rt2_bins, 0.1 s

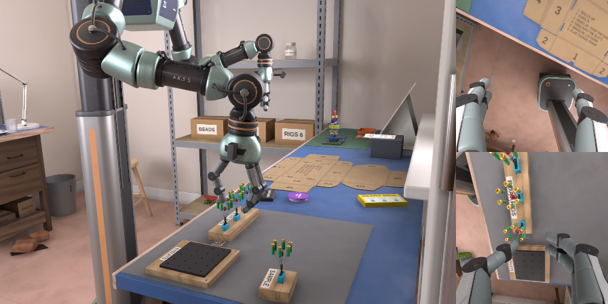R 335 -476 96, -13 5 -99, 91 -38 -14, 42, tips 0 -30 145, 12 29 147, -12 29 147. L 419 314 208, 0 0 -100, 0 -100 0, 126, tips 0 75 145, 12 -74 147, -12 -74 147. Base. Camera 383 -1301 389, -7 97 -22, 100 6 -3

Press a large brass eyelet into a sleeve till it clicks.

0 128 128 131 128 128 128 171 128 128 128 128 128 128 128 128 128 128 128 128 128 128 128 0 128 128 128 128 128 128 128 128 128 128 128 128
